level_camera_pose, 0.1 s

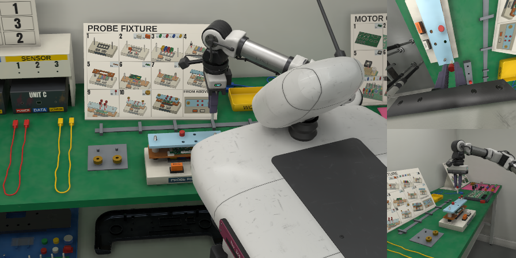R 85 1022 1487, 0 100 0, -12 0 99, 15. Camera 1205, 2 60 80, 100 -3 0
R521755622500600500488500599015

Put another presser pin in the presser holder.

R531755628500600500488500599011
